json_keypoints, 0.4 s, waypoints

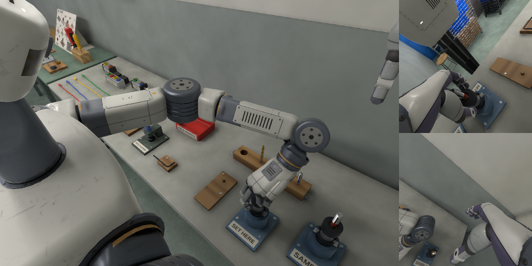R 488 -284 485, 0 0 -100, 100 0 0, 96, tips 15 -12 123, 21 106 124, 4 106 125, -13 107 122, -28 104 102. L 398 -151 127, 0 0 -100, 93 -36 0, 48, tips 18 -15 124, 24 -78 125, 7 -79 125, -10 -41 59, -22 -40 54. Camera 78 -309 674, 49 57 -66, 70 -71 -8
{"right": {"points": [488.2, -284.3, 605.0, 430.2, -284.1, 485.0, 546.2, -284.2, 485.0], "thumb": [14.9, -12.0, 123.1], "index": [21.1, 105.6, 124.2], "middle": [3.9, 106.3, 125.3], "ring": [-12.6, 106.7, 121.6], "little": [-28.1, 104.4, 102.2]}, "left": {"points": [398.1, -150.3, 247.5, 429.5, -162.8, 127.4, 365.8, -138.5, 127.6], "thumb": [18.2, -15.3, 124.0], "index": [24.0, -77.9, 125.2], "middle": [6.6, -79.1, 125.2], "ring": [-9.9, -41.4, 59.4], "little": [-21.7, -40.1, 53.7]}}

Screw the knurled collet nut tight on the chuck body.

{"right": {"points": [488.5, -283.7, 605.0, 430.5, -283.6, 485.0, 546.5, -283.7, 484.9]}, "left": {"points": [399.1, -149.8, 247.1, 432.7, -157.0, 127.1, 365.2, -143.4, 127.2], "thumb": [14.6, -14.9, 124.0], "index": [24.0, -78.6, 125.3], "middle": [6.1, -78.2, 125.2], "ring": [-9.9, -40.1, 65.2], "little": [-21.4, -39.2, 59.3]}}
